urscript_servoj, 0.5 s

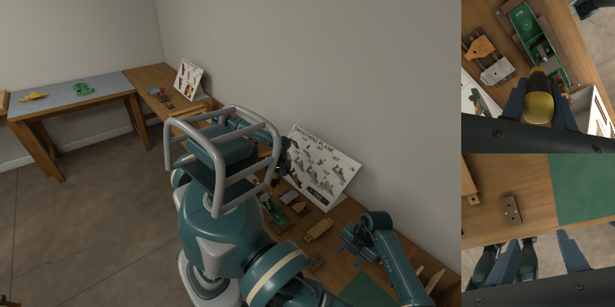R joints 87 67 -80 123 -86 96 -124, 370 -267 1068, -1 1 -100, 1 -100 -1, 50. L joints 99 41 -95 114 -84 89 -61, 401 140 1064, 0 1 -100, -72 70 1, 29. Torso joints 469. Base. Camera -167 -328 1826, 43 63 -65, 83 -56 0
servoj([1.5223, 1.1672, -1.3999, 2.1516, -1.5052, 1.6808, -2.1673]) # right
rq_move(140) # right
servoj([1.7244, 0.7209, -1.6569, 1.9965, -1.4605, 1.5488, -1.0720]) # left
rq_move(188) # left
set_torso([0.469])
set_base([0.000, 0.000, 0.0000])

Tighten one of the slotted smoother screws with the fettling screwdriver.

servoj([1.5225, 1.1678, -1.3995, 2.1525, -1.5047, 1.6809, -2.1671]) # right
servoj([1.7532, 0.7194, -1.6902, 2.0069, -1.4492, 1.5205, 0.1210]) # left
rq_move(252) # left
